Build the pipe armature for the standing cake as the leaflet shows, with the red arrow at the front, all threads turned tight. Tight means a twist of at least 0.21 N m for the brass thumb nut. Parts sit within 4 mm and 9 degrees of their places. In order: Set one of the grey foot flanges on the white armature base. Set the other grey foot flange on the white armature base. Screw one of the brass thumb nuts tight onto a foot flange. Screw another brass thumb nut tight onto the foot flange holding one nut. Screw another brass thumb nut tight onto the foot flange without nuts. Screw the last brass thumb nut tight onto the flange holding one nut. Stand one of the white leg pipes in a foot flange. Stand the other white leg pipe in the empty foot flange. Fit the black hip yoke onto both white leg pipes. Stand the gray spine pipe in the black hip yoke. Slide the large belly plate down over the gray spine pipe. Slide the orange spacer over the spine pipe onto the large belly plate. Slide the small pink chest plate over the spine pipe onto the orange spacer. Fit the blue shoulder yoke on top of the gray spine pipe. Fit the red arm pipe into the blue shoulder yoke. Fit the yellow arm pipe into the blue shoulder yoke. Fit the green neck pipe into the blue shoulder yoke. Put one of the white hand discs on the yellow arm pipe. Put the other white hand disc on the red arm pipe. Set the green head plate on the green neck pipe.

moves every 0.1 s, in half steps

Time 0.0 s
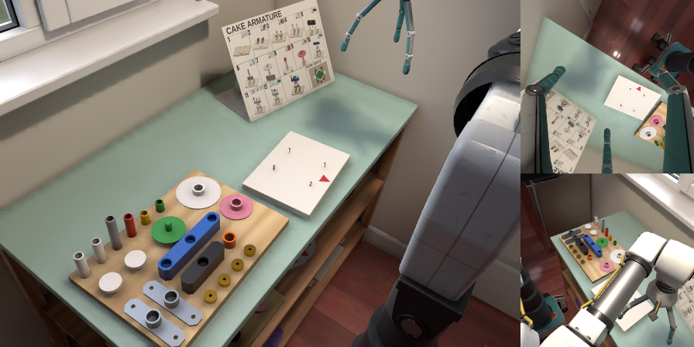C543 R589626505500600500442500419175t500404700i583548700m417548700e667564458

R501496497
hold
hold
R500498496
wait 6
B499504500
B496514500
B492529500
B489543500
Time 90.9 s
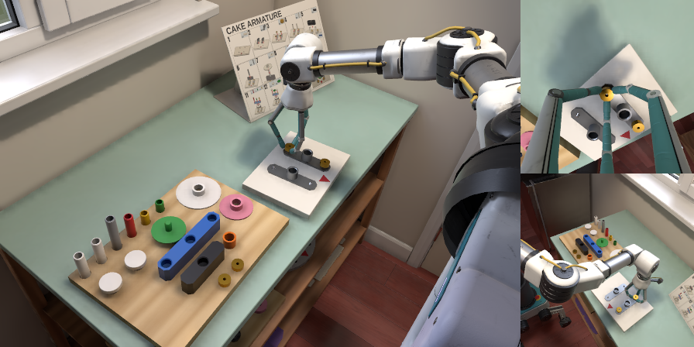C543 R537695490500600500598500481022t500481698i515508698m485508698e605591433

R501494497500476500500t500499500i501500500m499500500
R501494497500454500500i501501500m499500500
R501492497500420500500t500499499m499500499e493494504
R500492496500386500500
R498490497500362500500
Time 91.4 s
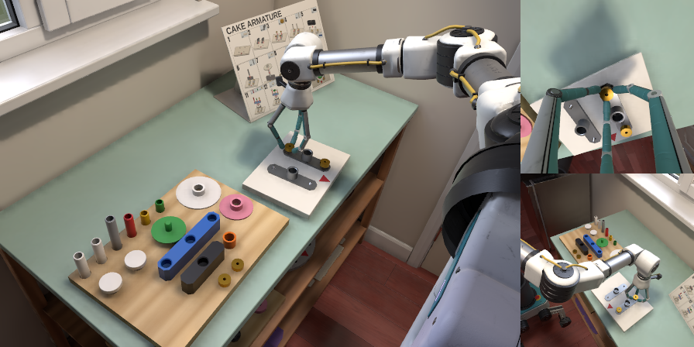C543 R537694490500600499599500516027t500479698i516510699m483509698e605591434

R498492497501350502500
R499494498501346502500i500500499
R501494497500344500500t500501500i500499499
R501496497500344500500e490496503
R500496496500344500500i500499500
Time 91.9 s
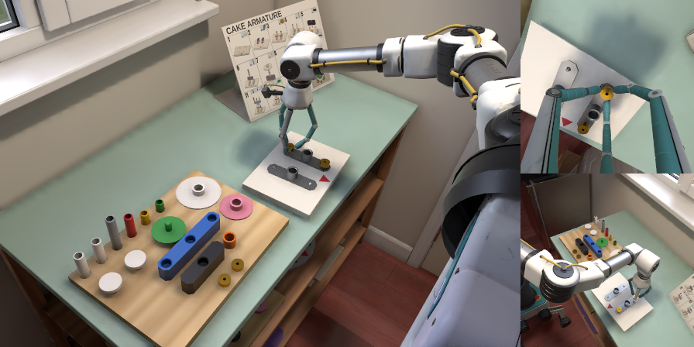C543 R537694490500600500549500587027t500479698i517510698m482509698e605590434

R500496496500344500500
R501496497500344500500
R501496497500344500500
R501498497500344500500
R501498497500344500500e492496502
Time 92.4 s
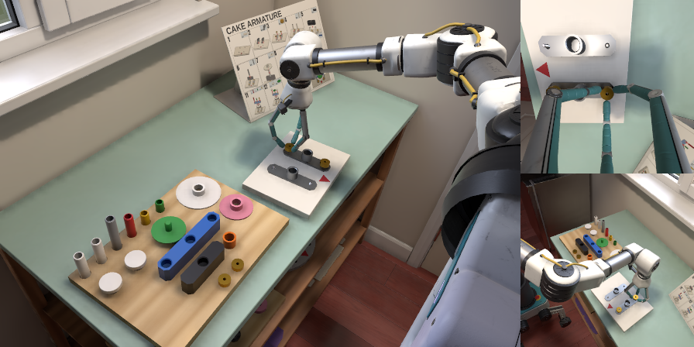C543 R537693490500600500442500581027t500480698i517510698m482509698e604590434

R501498497500342500500
R501496497500342500500
R501496497500344500500
R501496497500344500500
R501496497500344500500
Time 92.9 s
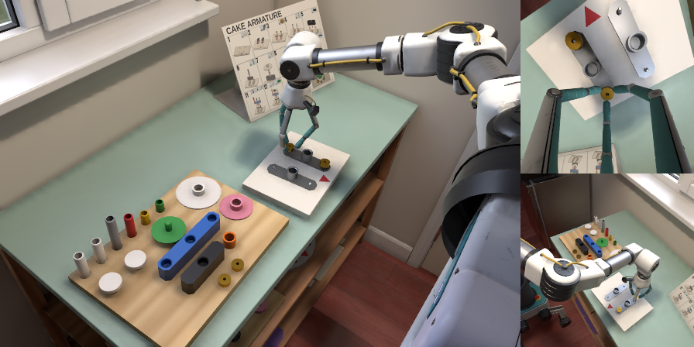C543 R537694490500600500400500492027t500480698i517510698m482509698e604589434

R501496497500344500500i499499500
R501496497500344500500e494498501
R501498497500342500500
R501500497500342500500
R500500496501342502500
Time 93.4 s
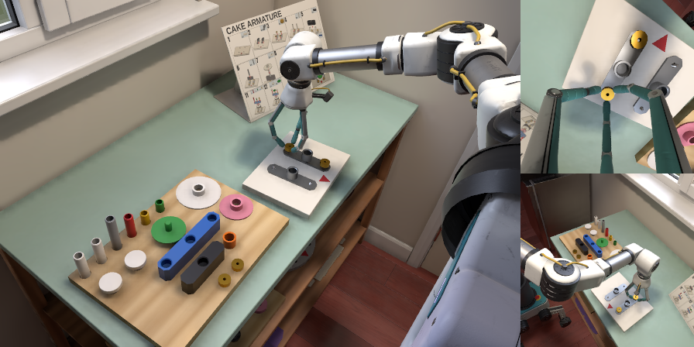C543 R537694490500600500447500415027t500480698i517510698m482509698e604589434

R500502496500344500500t500499502i502501501m499502502
R501500497500344500500t500501502m501501502e492500502
R501500497500350500500t500503501m502500501
R501500497500386500500t500505500m504498500
R502500495500434500500t500501500i499499500m502499500
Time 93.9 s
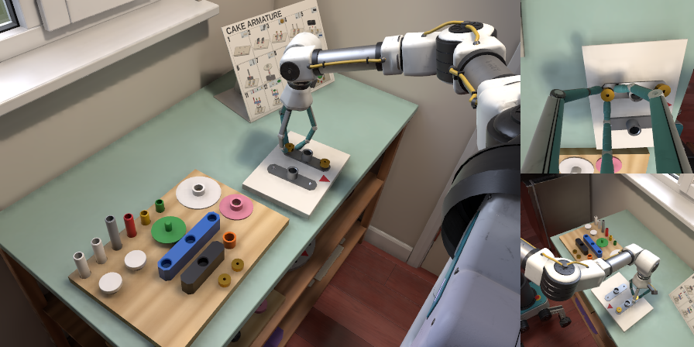C543 R537694490500600500550500414027t500482700i519511699m482510700e604589434

R502498495500510500500t500507497i491495497m509495497
R500498496500574500500t500512496i484491495m516492494
R501496497500618500500t500514495i484491494m518490493
R501496497500640500500t500511496i488494496m513492495e496502497
R503496496500648500500m512491495
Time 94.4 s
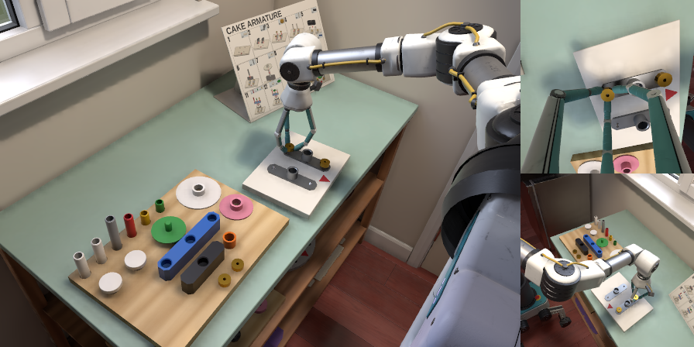C543 R537695490500600500515500401022t500483699i516508698m485509699e604590434

R501496497500650500500t500510497
R500496496500652500500
R500496496502652499500e494502501
R500496496502652499500
R500496496500652500500
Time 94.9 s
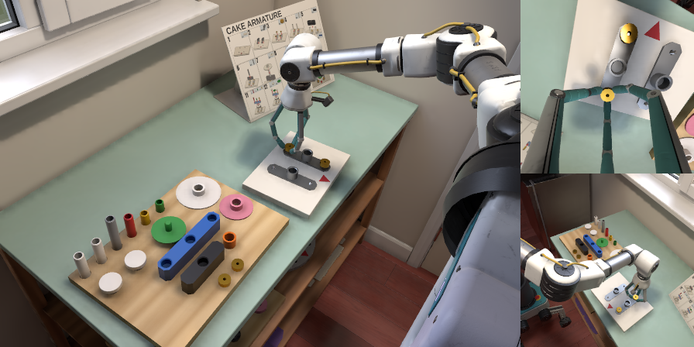C543 R537695490500600500425500434022t500483699i516509698m485509699e604589434

R501496497500652500500
R501496497500652500500
R501496497500652500500e492502502
R501496497500652500500
R499496498500652500500m511490495
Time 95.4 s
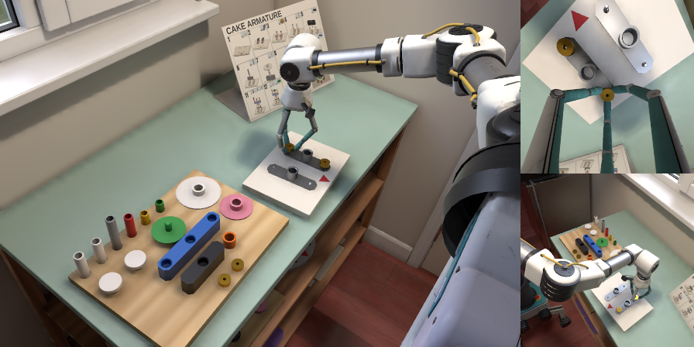C543 R537695490500600500404500527022t500483699i516508698m485509699e604590434

R501496497500652500500
R501496497500652500500
R501496497502652499500
R501496497502652499500e494502501
R501496497500652500500
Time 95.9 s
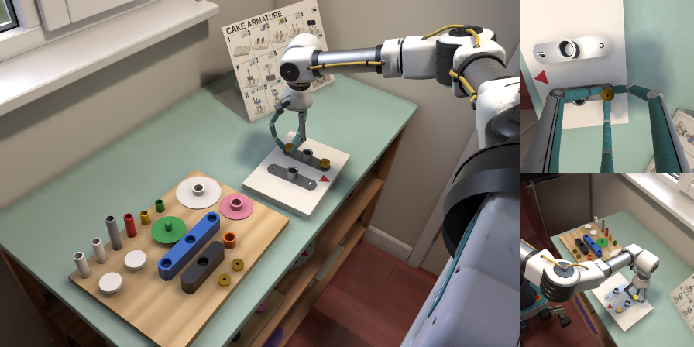C543 R537695490500600500471500596022t500483699i516508698m485508699e604591434

R501496497500652500500i487495496
R501496497500654500500
R501496497500652500500
R501496497500652500500i488494496e496502500
R501496497500652500500
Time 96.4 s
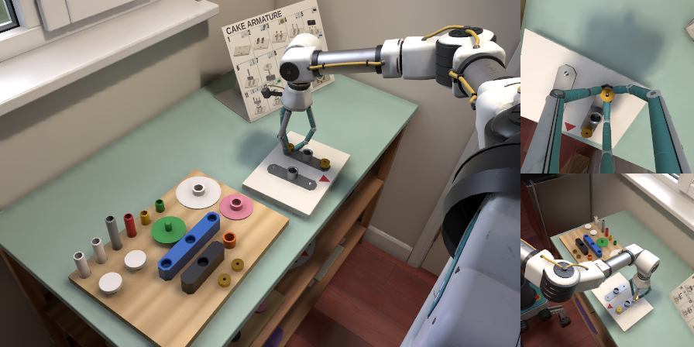C543 R537695490500600499565501576022t500483699i515509698m484508699e604591434

R501496497502652499500
R501496497502652499500
R501496497500646500500
R501496497500608500500
R501496497500566500500
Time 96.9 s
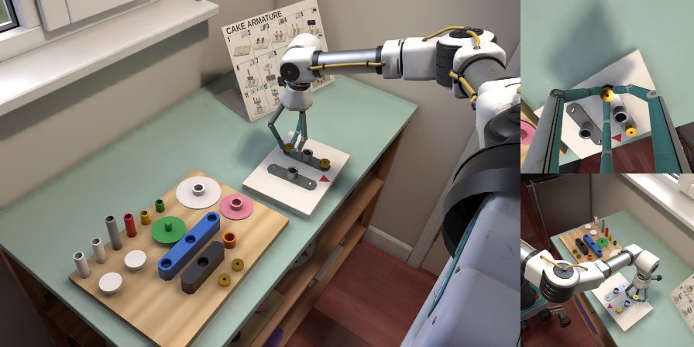C543 R537695490500600500600500491022t500483699i515509698m484508699e605592433

hold
hold
hold
hold
R501494497500496500500t500508498i492495497m509493497
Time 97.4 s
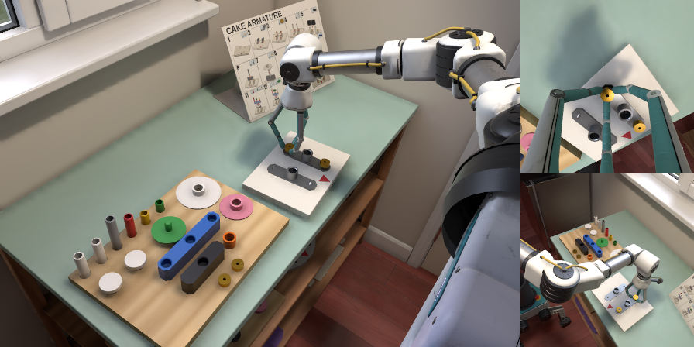C543 R537695490500600500598500479022t500483699i515509698m484508699e605592433

R501492497500490500500t500503499i497498499m503498499
R501492497500474500500t500499500i501500500m499500500
R501490497500454500500t500499500i501501500m499501500e493492504
R502490495500420500500t500498500i502501500m499501500
R502492495500390500500t500498500i502501500m499501500
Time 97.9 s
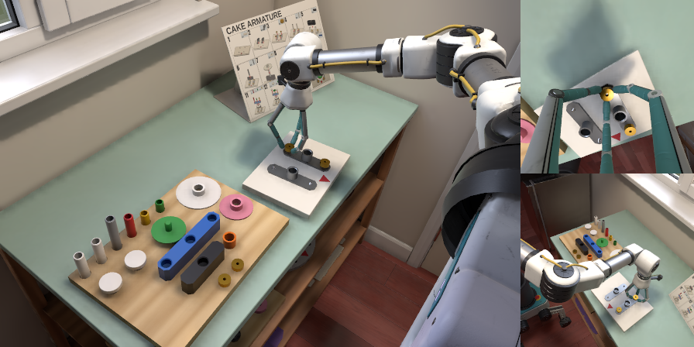C543 R537694490500600500600500506027t500480699i517510699m481509699e604591434

R500494496500366500500t500498500i502501500m498501500
R501496497500356500500t500498500m499501500
R501496497500350500500t500498500i502501500m499501500
R501496497500350500500i502501501m499501500e492496502
R500496496500348500500t500499500m499501500
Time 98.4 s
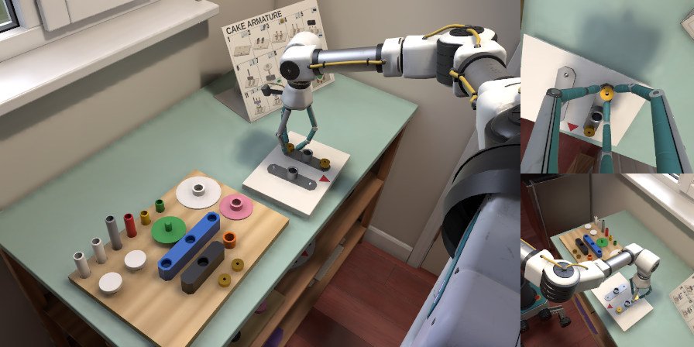C543 R537694490500600500553500585033t500477699i520512699m479511699e605591434

R500496496500348500500m500501500
R501496497500348500500m500501500
R501496497500348500500
R501496497500348500500
R501496497500348500500
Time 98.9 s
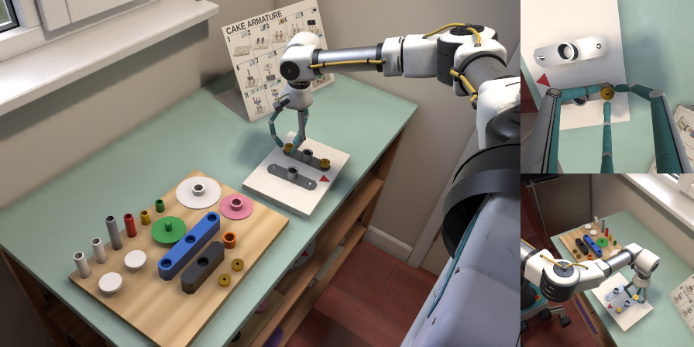C543 R537694490500600500457500590034t500477699i520512700m479512699e604590434

R501496497500348500500e494498501
R501496497500348500500
R501496497500348500500
R501498497500348500500
R501498497500348500500
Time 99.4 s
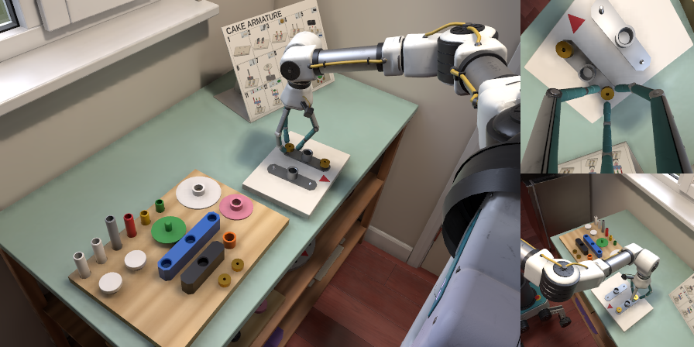C543 R537694490500600500401500513034t500477699i520512700m479512699e605590434

R501498497500348500500e492498502
R500496496500348500500
R500496496500348500500
R500496496500348500500
R501496497500350500500
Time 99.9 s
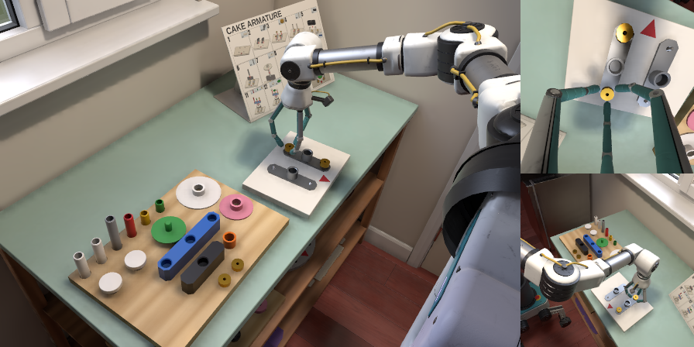C543 R537694490500600500436500423034t500477699i520512700m479512699e604589434

R501498497500350500500
R501500497500348500500e492500502
R501500497500348500500
R501500497500348500500t500502500i497498500m502499500
R500500496501348502500t500504500i496497500m504498500
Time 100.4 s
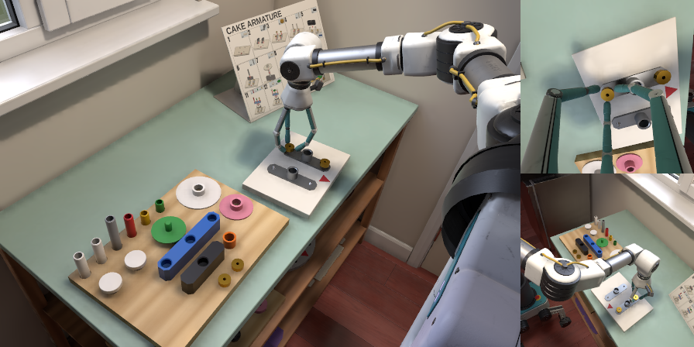C543 R537694490500600500529500404031t500478699i519511700m480511699e604589434

R500502496500354500500t500504500i495497500m504498500
R500500496500390500500t500504500i495497500m504498500
R501498497500438500500t500500501i499500500m504498500
R501498497500512500500t500505498i493495497m507496497e492498502
R501498497501576502500t500512496i485490494m514492495
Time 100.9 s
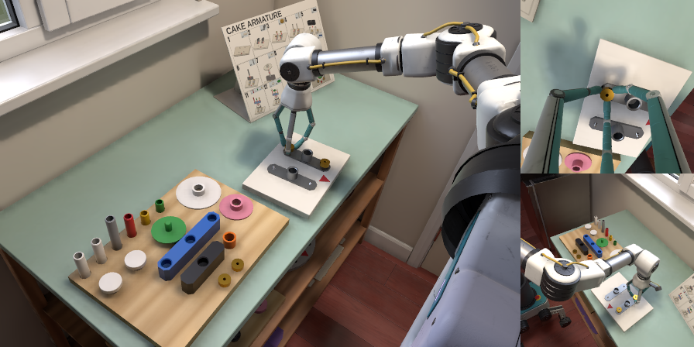C543 R537695490500600500571500429023t500482699i515509699m484509699e604589434

R501496497500622500500t500511496i485491494m514492495
R501496497500646500500i485493495
R501496497500654500500
R501496497502656499500t500509497e494502501
R501496497502658499500
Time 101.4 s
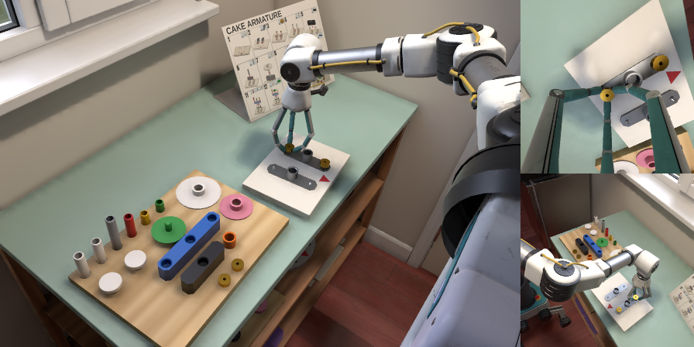C543 R537695490500600500494500400022t500482699i515509699m485509699e604590434

R501496497502658499500
R501496497500658500500
R501496497500658500500
R501496497500658500500e495504498
R501496497500658500500
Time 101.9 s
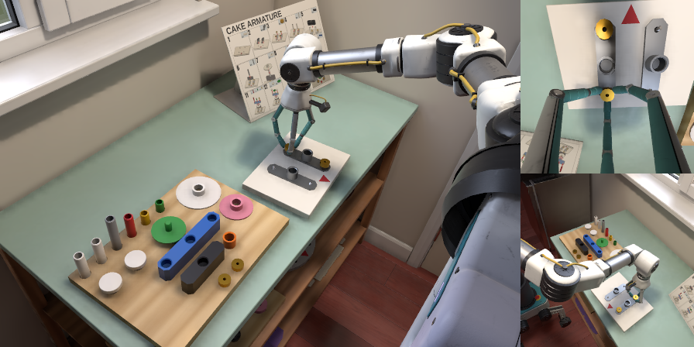C543 R537695490500600500407500464022t500483698i515509699m485509699e604590434

R501496497500658500500
R501496497500658500500
R501496497500658500500e494504501
R501496497500658500500
R501496497500658500500i484493494m512491495
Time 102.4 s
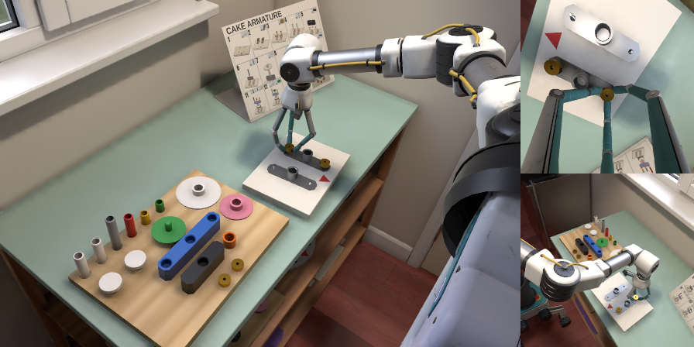C543 R537695490500600500421500562022t500482698i515509699m485509699e604590434

R501496497500658500500
R501496497500658500500e492502502
R501496497500658500500
R501496497500658500500
R501496497500658500500
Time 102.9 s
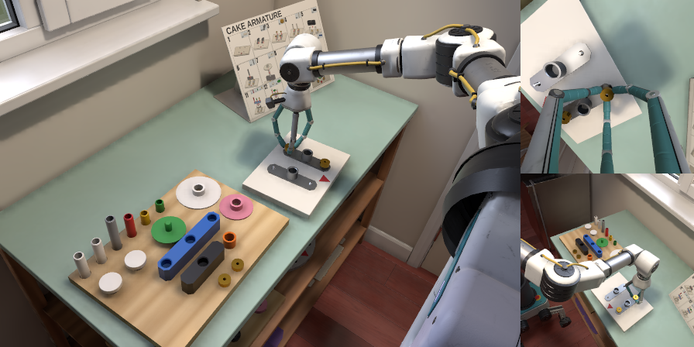C543 R537695490500600500513500599022t500482699i515509699m485508699e604590434

R501496497500658500500
R500496496500660500500e494504501
R500496496500660500500
R500496496500658500500
R500496496500658500500
